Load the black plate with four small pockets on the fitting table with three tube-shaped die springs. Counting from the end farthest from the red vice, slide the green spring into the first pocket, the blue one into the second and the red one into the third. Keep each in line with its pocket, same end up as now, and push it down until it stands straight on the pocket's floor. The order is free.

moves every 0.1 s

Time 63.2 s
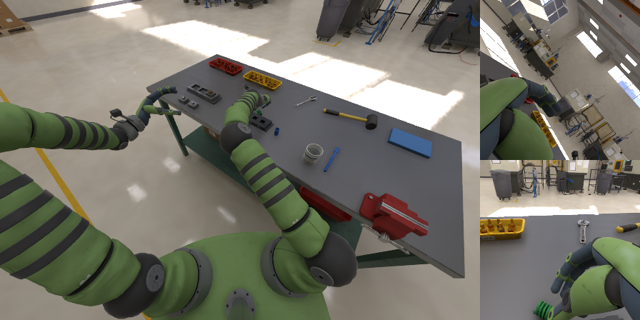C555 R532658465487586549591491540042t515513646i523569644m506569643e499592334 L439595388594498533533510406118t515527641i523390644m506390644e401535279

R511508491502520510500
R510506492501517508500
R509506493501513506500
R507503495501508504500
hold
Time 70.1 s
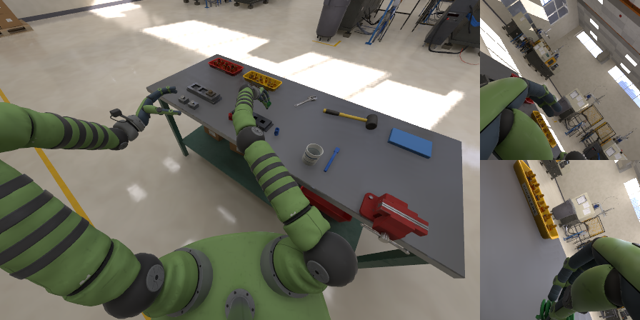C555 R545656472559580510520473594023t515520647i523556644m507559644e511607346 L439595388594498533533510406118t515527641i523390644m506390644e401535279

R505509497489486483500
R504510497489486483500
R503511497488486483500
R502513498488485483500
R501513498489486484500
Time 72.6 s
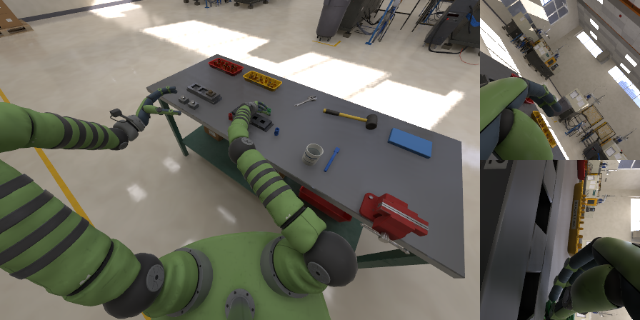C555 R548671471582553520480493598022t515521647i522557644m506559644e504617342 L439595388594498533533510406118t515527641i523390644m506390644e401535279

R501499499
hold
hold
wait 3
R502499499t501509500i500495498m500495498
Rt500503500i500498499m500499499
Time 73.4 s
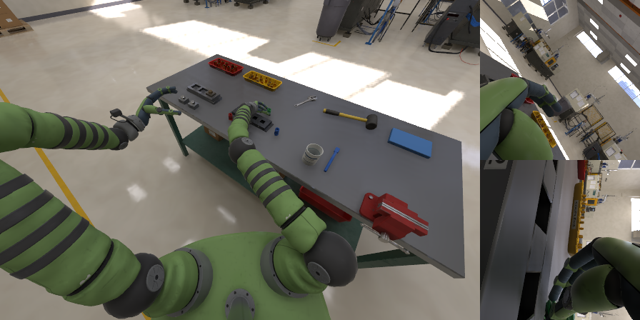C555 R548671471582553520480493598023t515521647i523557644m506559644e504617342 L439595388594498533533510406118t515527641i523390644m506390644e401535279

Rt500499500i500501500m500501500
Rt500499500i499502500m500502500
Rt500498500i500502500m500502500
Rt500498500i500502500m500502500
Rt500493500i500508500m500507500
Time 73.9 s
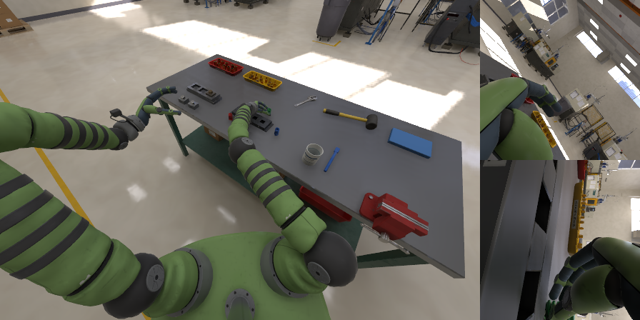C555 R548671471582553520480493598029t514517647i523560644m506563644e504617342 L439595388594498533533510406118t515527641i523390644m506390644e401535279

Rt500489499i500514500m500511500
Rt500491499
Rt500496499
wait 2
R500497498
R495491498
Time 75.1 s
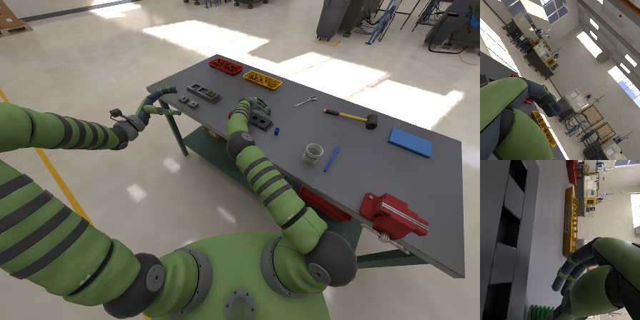C555 R544664470576562521481490598050t514509646i523573644m506573644e503608341 L439595388594498533533510406118t515527641i523390644m506390644e401535279

R502480498503499525500
R503480498503499525500
R506480497503499525500
R509481496503498525500
R512483495503499526500
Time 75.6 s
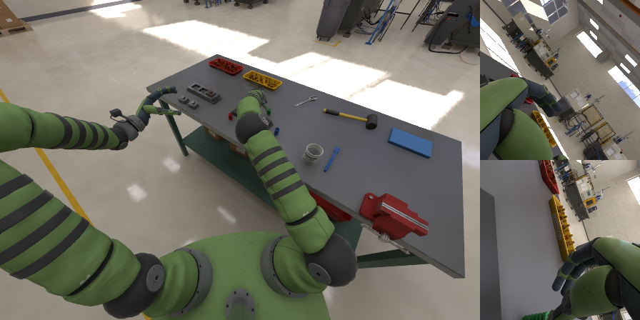C555 R544658470550583525485479597050t514509646i523573644m506573644e513586341 L439595388594498533533510406118t515527641i523390644m506390644e401535279

R515485494503499526500
R516488493503499526500
R518490492503499525500
R518492492502498524500
R517493492502498522500
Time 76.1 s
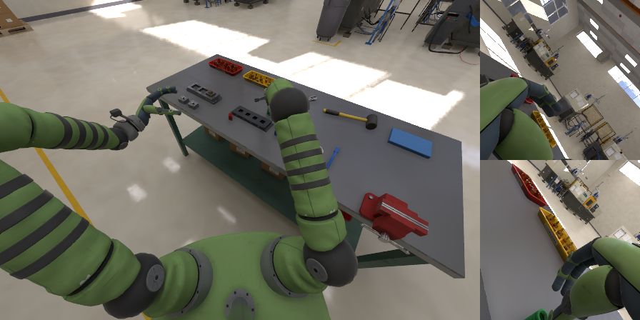C555 R548655468518594530492471595050t514509646i523573644m506573644e538568341 L439595388594498533533510406118t515527641i523390644m506390644e401535279

R516494493502499519500
R513495494502499515500
R508496496
hold
R501498498500500502500
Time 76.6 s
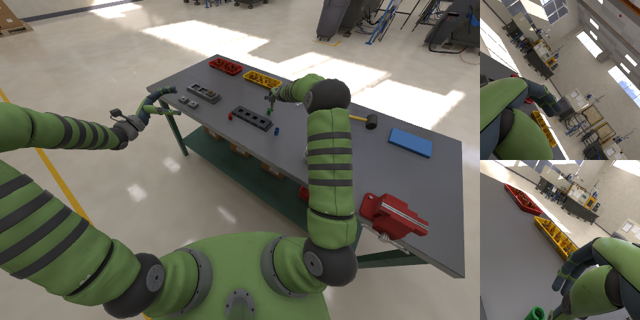C555 R552653466500595532497468595050t514509646i523573644m506573644e558563340 L439595388594498533533510406118t515527641i523390644m506390644e401535279

hold
R501499499
Rt501501500m500499500
R500503502t501502501i500499500
R499508505t501507501i500496499m500497499
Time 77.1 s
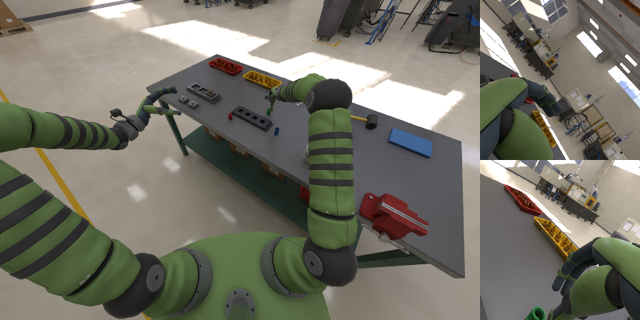C555 R551653466499595532497468595049t515509646i523573644m506572644e559563340 L439595388594498533533510406118t515527641i523390644m506390644e401535279

R498516509t500502500i500499499m500499499
R497523512t500506500i500496499m500497499
R497526510500499500500t499498499i500500501m500500501
R498525507m500500501
R500520503t500496500
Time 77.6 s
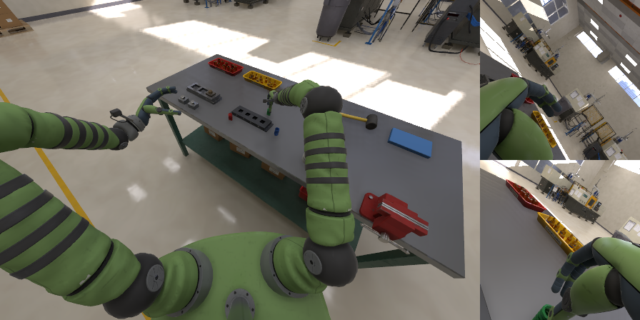C555 R550662470499595531497468595042t515513646i523570644m506571644e559571345 L439595388594498533533510406118t515527641i523390644m506390644e401535279

R500516500
R500509499
hold
hold
hold
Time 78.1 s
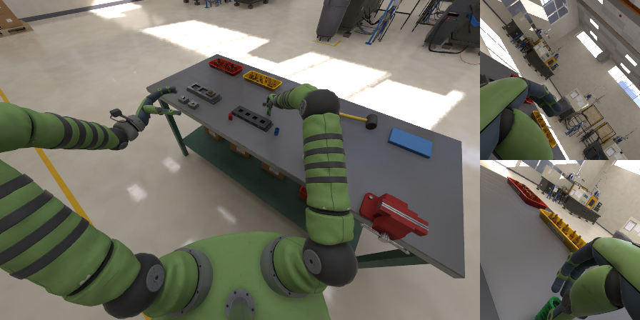C555 R550666471499595532496468595045t515511646i523571644m506571644e559573346 L439595388594498533533510406118t515527641i523390644m506390644e401535279

Ri500499500m500499500
Rt500505500i500493500m500493500
Rt500511500i500488500m500488500
Rt500511500i500487500m500487500
Rt500512500i500494500m500494500
Rt500502500i500498499m500499499
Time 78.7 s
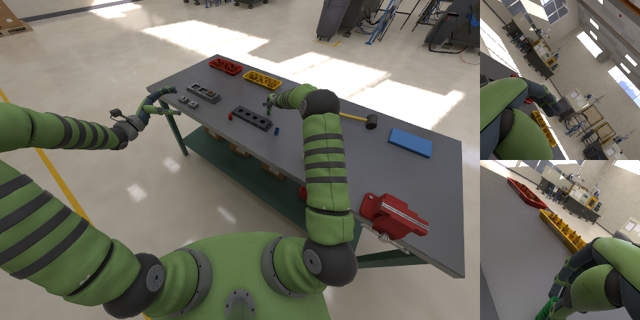C555 R550666471499595532496468595025t515521647i523560645m506561645e559573346 L439595388594498533533510406118t515527641i523390644m506390644e401535279

Rt500506500i499495497m500497497
Rt500511501i499491496m500494497
Rt500513500i499490496m500494497
R500493499t501515500i499490496m499493497
R500484499i498490497
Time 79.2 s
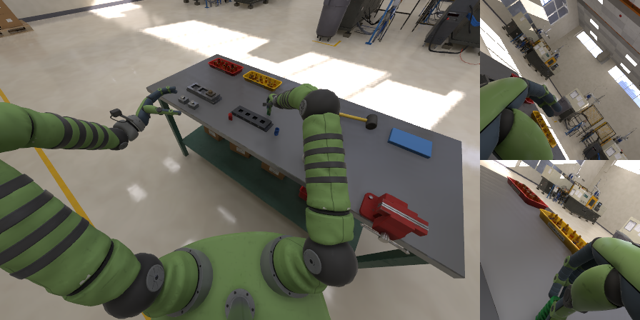C555 R550666471499595532496468595024t514522647i524560644m506561644e559573346 L439595388594498533533510406118t515527641i523390644m506390644e401535279

R493471500
R483460501499500500500
R466461502
R450471503497500499500
R439485504
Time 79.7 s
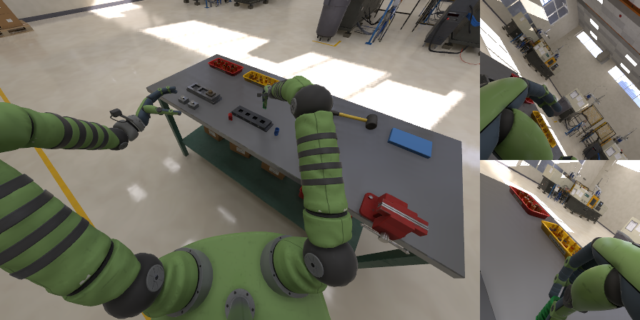C555 R539653472499596530496470595023t515522647i523560644m505561644e551569344 L439595388594498533533510406118t515527641i523390644m506390644e401535279

R433493505497499499500
R432497505497499499500
R432498505
R437501504498500499500
R445504503499500500500
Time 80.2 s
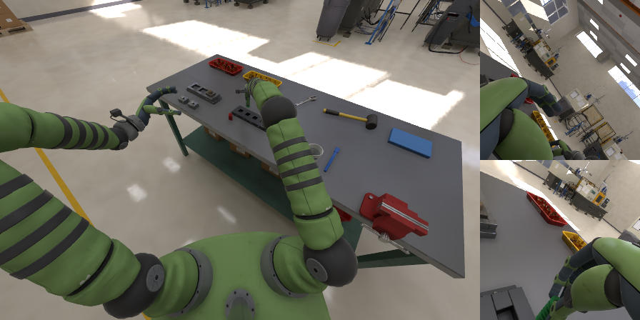C555 R512653474500597526495474597023t515522647i523560644m505561644e530577344 L439595388594498533533510406118t515527641i523390644m506390644e401535279

R460509501
R476514500
R490513500
hold
R500503499
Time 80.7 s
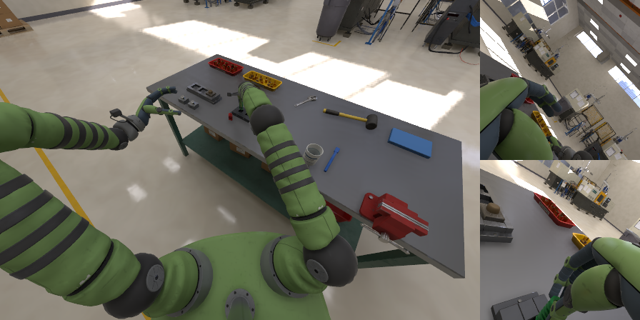C555 R504657474500597525495475597023t515522647i523560644m505561644e523584344 L439595387594498533533510406118t515527641i523390644m506390644e401535279

hold
hold
hold
R501502499499499500500
R500505500498499499500
R500507500
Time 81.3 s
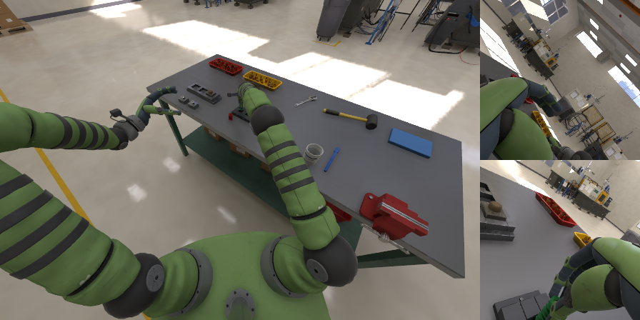C555 R503659474500597524494476597023t515522647i523560644m505561644e523585345 L439595388594498533533510406118t515527641i523390644m506390644e401535279

R500507500
hold
R501502499
R500500501
R500500502
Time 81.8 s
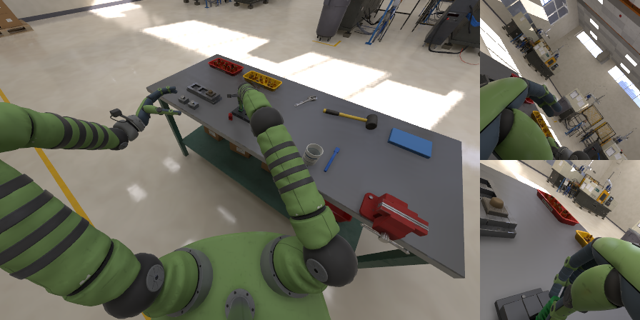C555 R503660475500597524494476597023t515522647i523560644m505561644e523587346 L439595388594498533533510406118t515527641i523390644m506390644e401535279

R500500503
R501500503
R502500501
R502501500501500500500
R502503497504500501500
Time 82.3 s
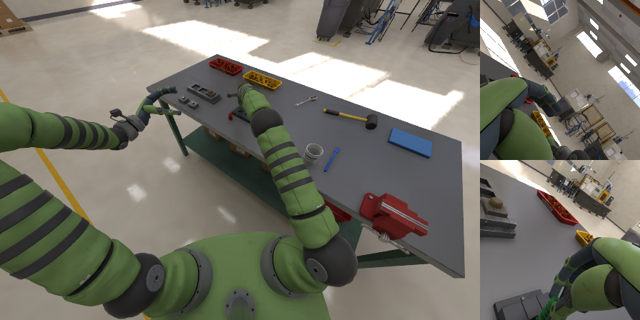C555 R503661476500597524494476597024t514522647i523559644m505560644e523589347 L439595388594498533533510406118t515527641i523390644m506390644e401535279

R502504495506500501500
R502505493508500501500
R502505492509500501500
R502505493
hold
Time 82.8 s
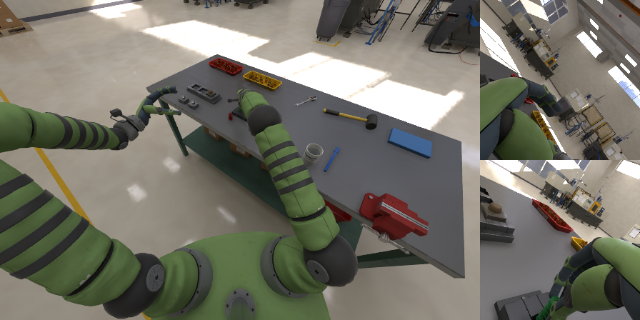C555 R503662474499594534494466594023t515522647i523559644m505560644e521584344 L439595388594498533533510406118t515527641i523390644m506390644e401535279

hold
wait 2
R502503498500500501500
R503504498501500502500
R504506498501500503500
R503508498
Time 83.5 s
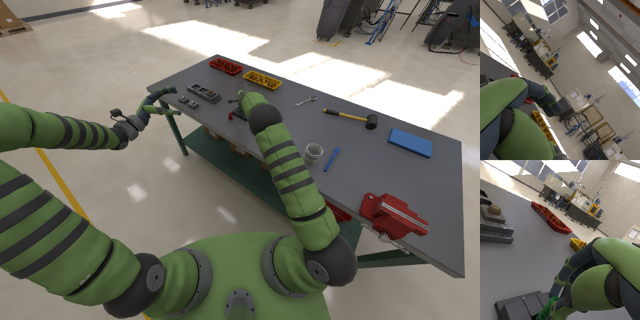C555 R503662474497594535495465593023t515522647i523559644m505560644e521583343 L439595388594498533533510406118t515527641i523390644m506390644e401535279

R503509499t502513500i498489496m501493498
R502510499
R502511499
R501511498
R501510498
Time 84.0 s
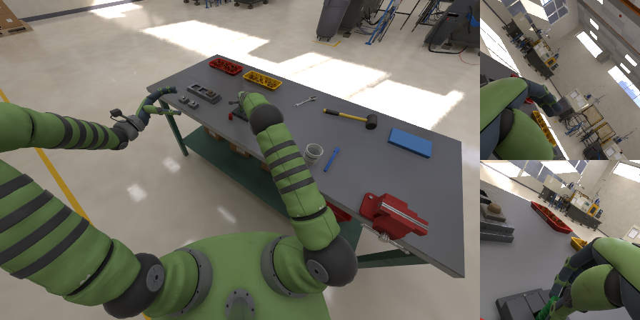C555 R504664474496593535495464593024t515522647i523559644m507560645e522584344 L439595388594498533533510406118t515527641i523390644m506390644e401535279

R501509498
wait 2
R502507499t501506500i499494498m500497498
R502505499t500499500i500499500m500499500
R502504499i500501500m500501500
Rt500498500i500501500m500501500
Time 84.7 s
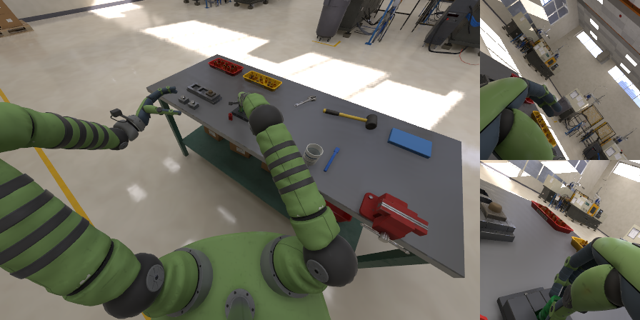C555 R504665474496593535495465593027t515520647i523561645m507562645e522584344 L439595388594498533533510406118t515527641i523390644m506390644e401535280

R502503499t500498500i500502500m500502500
R502500499t500498500i500502500m500502500
Rt500491499i500509499m500508499
R501497498t499489499m500508499
R502489498t499489499
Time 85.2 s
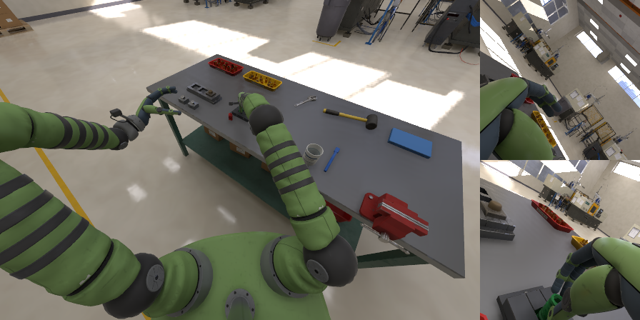C555 R504665474496594535495465593041t515514646i523569644m507569644e522584344 L439595388594498533533510406118t515527641i523390644m506390644e401535279

R503480495t499491499
R510467489
R519460481t500502500m499500500
R532463469499501500500t500504500
R542474459t500504500
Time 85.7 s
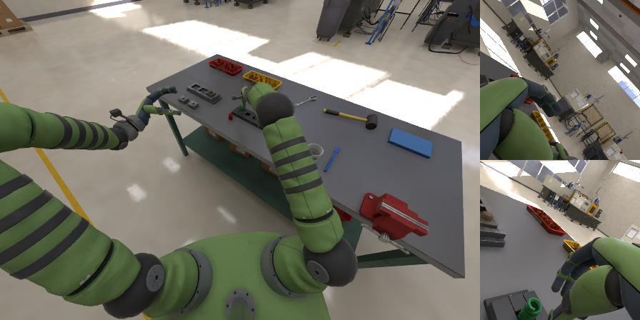C555 R509654469496594535495465593048t515509646i523571644m506571644e525572339 L439595387594498533533510406118t515527641i523390644m506390644e401535279

R548486452498502499500t500502500
R552494449
R552498447498502499500
R553499447
R552499447498502500500
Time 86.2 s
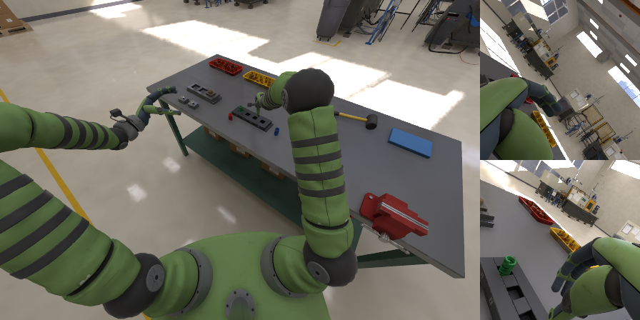C555 R531650447498594534497466594045t515511646i523571644m506571644e538552328 L439595388594498533533510406118t515527641i523390644m506390644e401535279

R553500448498502500500
R553500448497502499500
R552501449
R547503453498501499500
R540506459498501500500
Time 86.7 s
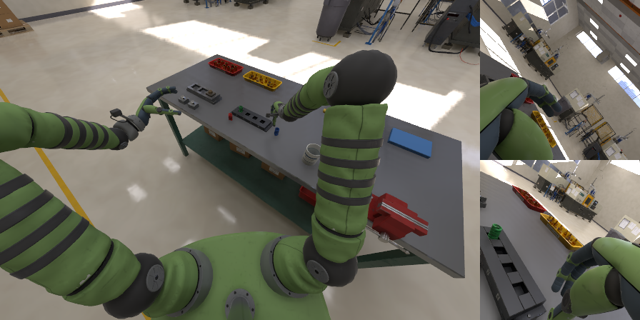C555 R552651427500595531499469595045t515511646i523571644m506571644e555540318 L439595388594498533533510406118t515527641i523390644m506390644e401535279

R530510469
R521513478
R512511487
hold
hold
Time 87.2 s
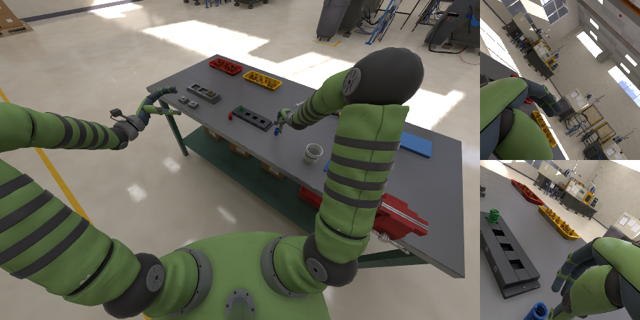C555 R558655419500595530500470595045t515511646i523571644m506571644e562538316 L439595388594498533533510406118t515527641i523390644m506390644e401535279

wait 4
R500499500
hold
hold
R500499499
hold
hold
R499503502
R498508506
R496516509
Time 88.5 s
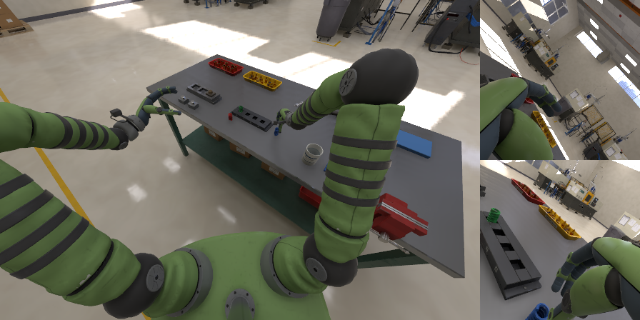C555 R558657421500595530500470595045t515511646i523571644m506571644e561539317 L439595388594498533533510406118t515527641i523390644m506390644e401535279

R496520510501500499500
R497522508
R498520505
R499516502
R500511500
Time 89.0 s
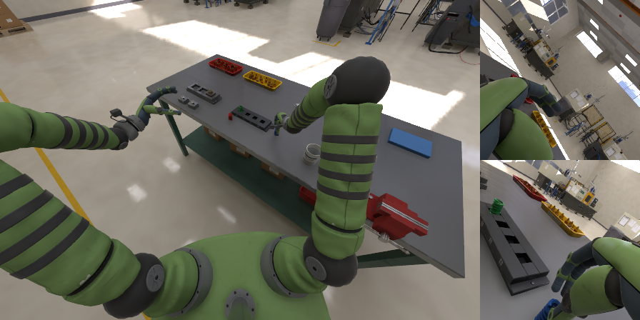C555 R557665424500595531499469595045t515511646i523571644m506571644e559545324 L439595388594498533533510406118t515527641i523390644m506390644e401535279

hold
hold
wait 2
Rt500506500i500495500m500494500
Rt500512500i500489500m500488500
Rt500512500i500488500m500488500
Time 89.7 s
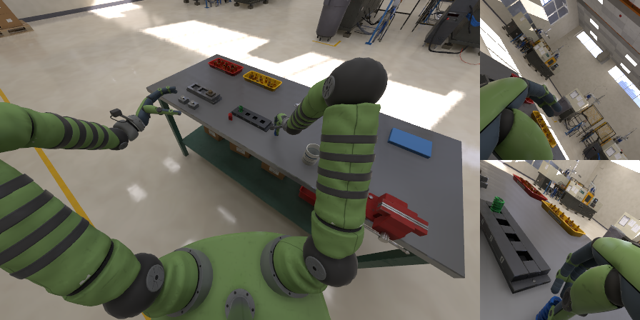C555 R557666424500595531500469595034t515517647i523566644m506566644e558545325 L439595388594498533533510406118t515527641i523390644m506390644e401535279

Rt500505500i500489500
Ri500500499m500499499
Rt500506500i499498498m500497498
Rt501514500i499495497m500496497
Rt501516500i499491497m500494497
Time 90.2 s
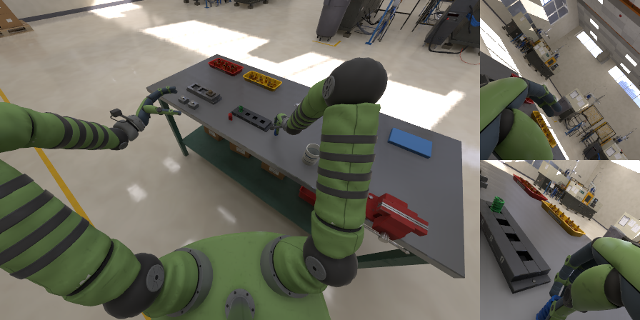C555 R557666424501595531500469595025t515522647i523562643m506562644e558545325 L439595388594498533533510406118t515527641i523390644m506390644e401535279

R500494499
R500484499t501514500i498490497m500493497
R496472504
R488461512
R476462523499499500500
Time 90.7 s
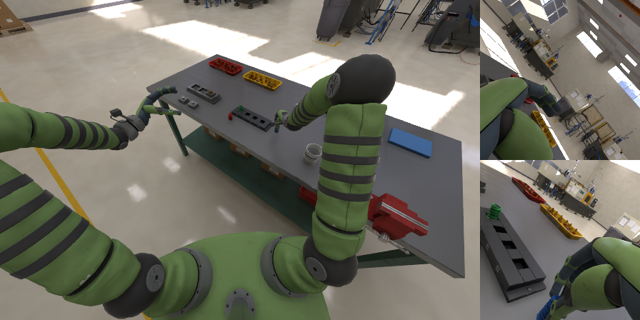C555 R556659425501595531500469595023t515523647i523561644m506562644e558542321 L439595388594498533533510406118t515527641i523390644m506390644e401535279

R464471535498499500500
R456484543497498500500
R452493548
R450497549498498500500
R450498549
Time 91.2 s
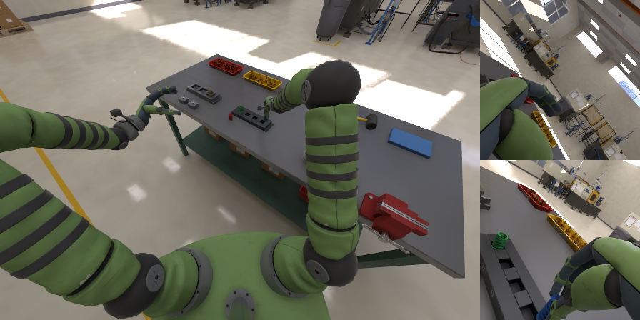C555 R539652442500596527498473596023t515524647i523561644m506562644e546548326 L439595388594498533533510406118t515527641i523390644m506390644e401535279

R450498549498498500500
R451498549
R454500545498499500500
R460505539499499500500
R470509529
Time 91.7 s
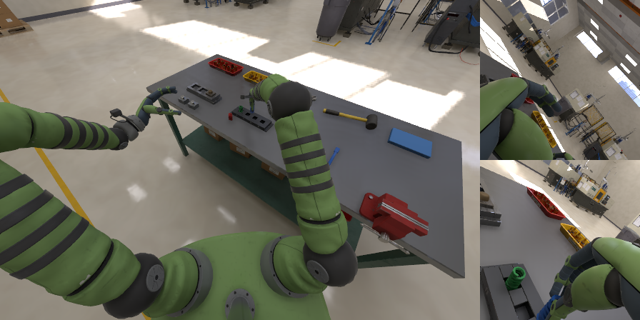C555 R519653461500597524496476597023t515524647i523561644m506562644e532564337 L439595388594498533533510406118t515527641i523390644m506390644e401535279

R482514518
R491513508
R497508502
hold
hold
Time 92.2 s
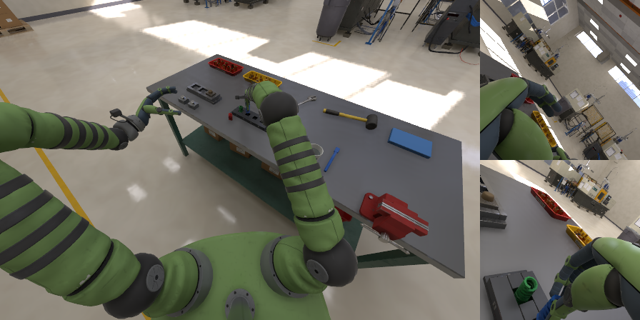C555 R514657466500597524495476597023t515524647i523561644m506562644e528572340 L439595387594498533533510406118t515527641i523390644m506390644e401535279

R501499499
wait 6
R502502497499500499500
R502505495499499498500
R501507495
R500506496
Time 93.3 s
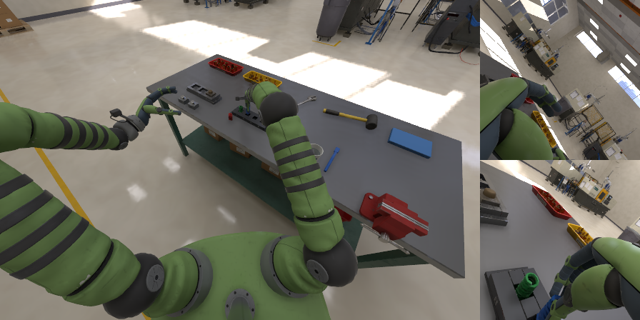C555 R515659465501597523494477597023t515524647i523561644m506562644e528572340 L439595388594498533533510406118t515527641i523390644m506390644e401535279

R500504498
hold
R501501501
R501500503
R501500504
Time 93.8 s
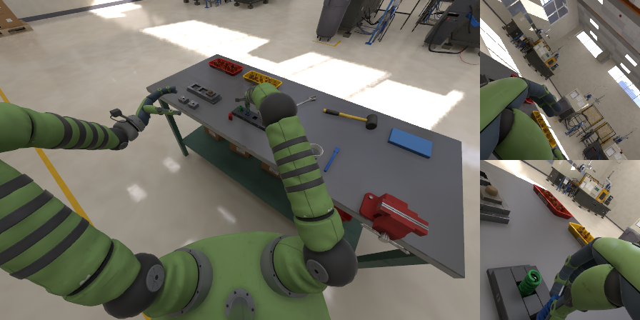C555 R515660465501597523494477597023t515524647i523561644m506562644e528573341 L439595388594498533533510406118t515527641i523390644m506390644e401535279

R501500503
R501501501
R501501499501500500500
R501503497504500500500
R502504495506500500500
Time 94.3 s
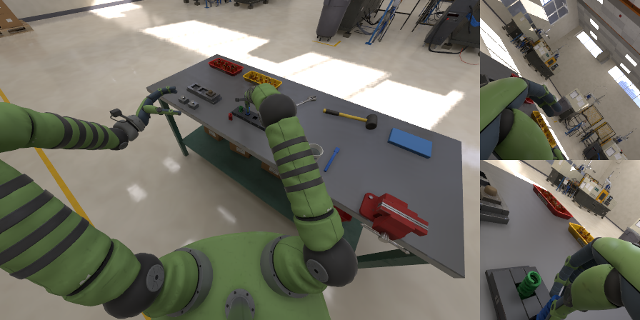C555 R515660466501597524494476597023t515523647i523561643m506562644e528574341 L439595388594498533533510406118t515527641i523390644m506390644e401535279

R502505493508500501500
R502506492509500501500
R502505493
hold
hold
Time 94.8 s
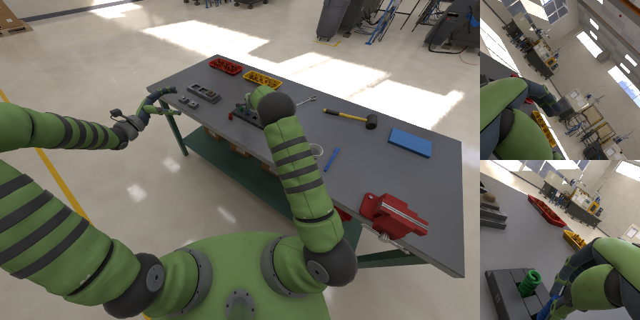C555 R515661465500594534494466594023t515524647i523561643m506562644e526571339 L439595388594498533533510406118t515527641i523390644m506390644e401535279

hold
hold
R501504498
R502506498500500501500
R502508498
R502509498
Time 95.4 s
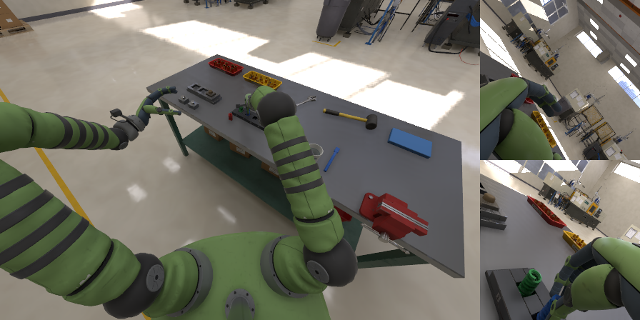C555 R515662465499594535494465594023t515524647i523561643m506562644e526571339 L439595388594498533533510406118t515527641i523390644m506390644e401535279

R501510499
R501511499
R502512499
R502513498
hold
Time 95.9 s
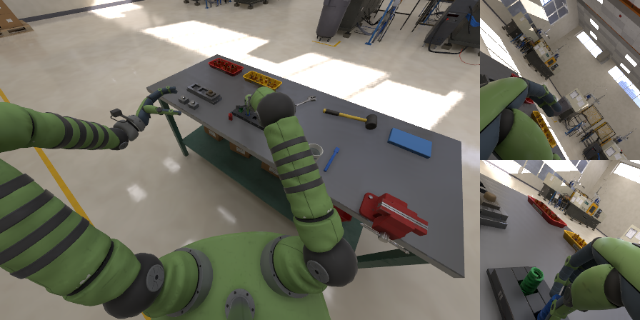C555 R515664465499594535494465594023t515524647i523561643m506562644e526572340 L439595388594498533533510406118t515527641i523390644m506390644e401535280

R502511498
R502510499
hold
hold
hold
Rt500514500i499492498m500494499
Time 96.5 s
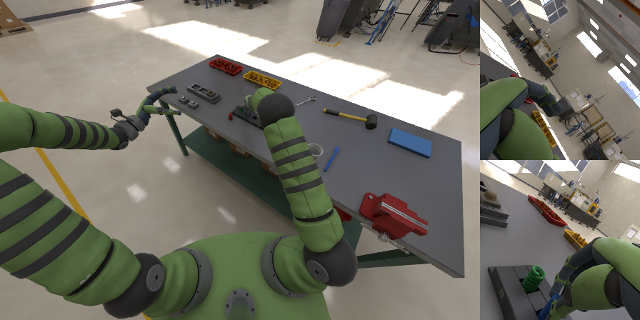C555 R515664465499594535494465594023t515524647i523561643m506562644e526572340 L439595388594498533533510406118t515527641i523390644m506390644e401535280

hold
hold
R503508499499501501500
R504509499499501502500
R504510499
Rt501513500i499491497m500492497
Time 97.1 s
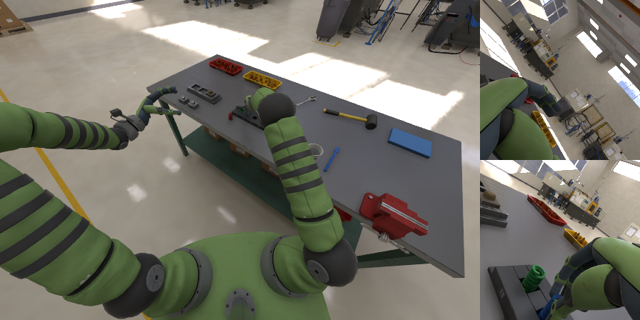C555 R515665465498594535496465594023t514525647i523561644m506563645e527572341 L439595388594498533533510406118t515527641i523390644m506390644e401535280

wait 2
R503507499t500506500i499495498m500496498
R503506499t499500500i499500500m500500501
R503504499t500499500i500501500m500501500
R503503499t500498500i500502500m500502500
R502500499t500498500i500502500m500502499
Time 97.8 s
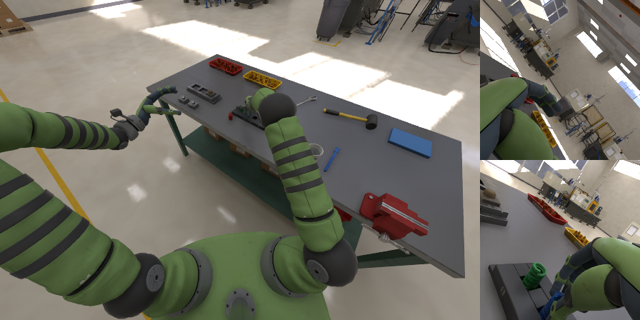C555 R515666465498594534496466594027t514522647i523564644m506564645e527572341 L439595388594498533533510406118t515527641i523390644m506390644e401535279

R502498498t500498500i500502500m500503500
Rt500490500i500508500m500507500
R501496499t500487499m500506499
R500489499t500486499m500503499
R497480498500499500500t501490499i500500499
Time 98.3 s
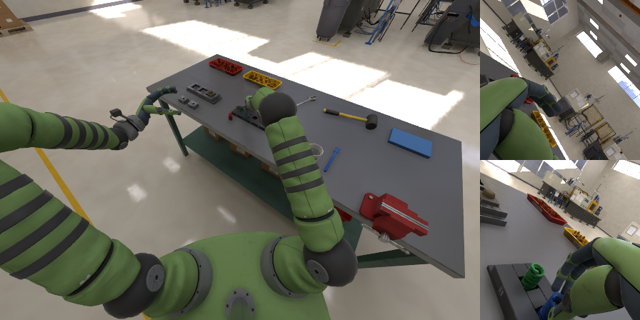C555 R515665464498594534496466594047t514510646i523572644m506571644e527572340 L439595388594498533533510406118t515527641i523390644m506390644e401535279

R489467495500497500500i500499500
R479460491500494500500t500502500i500499500
R463465485499488500500t500505500
R451476480499483499500
R447491479498481499500t500502500
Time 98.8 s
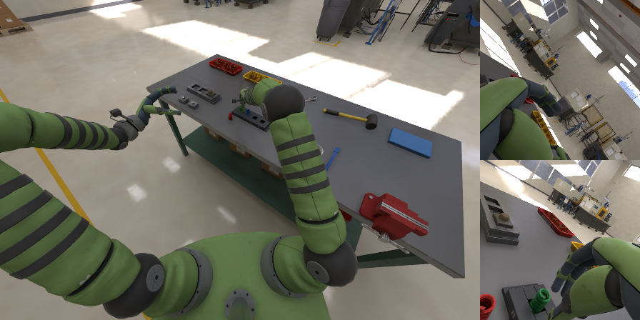C555 R505652461495594533486467593045t515511646i523571644m506571644e530564336 L439595388594498533533510406118t515527641i523390644m506390644e401535279

R452501480498483499500
R464508485498487500500
R475512489499491501500
R486510494500494501500
hold
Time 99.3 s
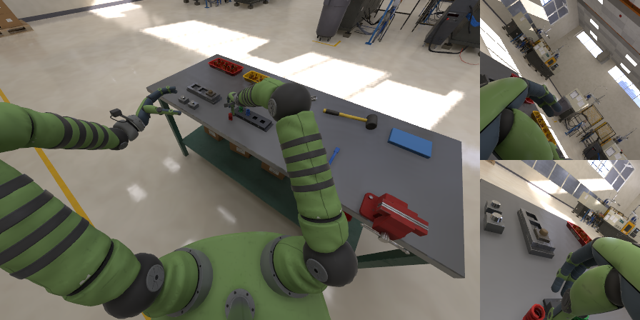C555 R490655455490595529469469590045t515511646i523571644m506571644e534564337 L439595388594498533533510406118t515527641i523390644m506390644e401535279

hold
hold
hold
R499506503
R496513507500501500500
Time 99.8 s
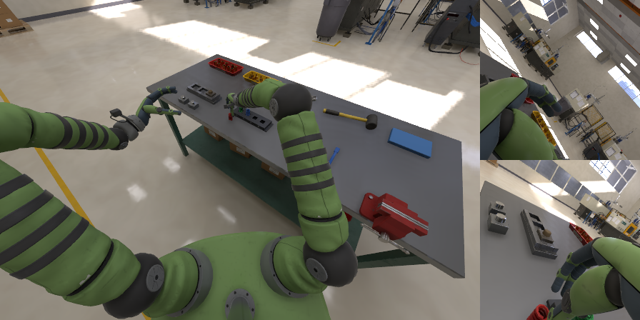C555 R489656455489595530468469589045t515511646i523571644m506571644e535565338 L439595388594498533533510406118t515527641i523390644m506390644e401535279

R494522509
R495525508
R497522504
R499517502
hold
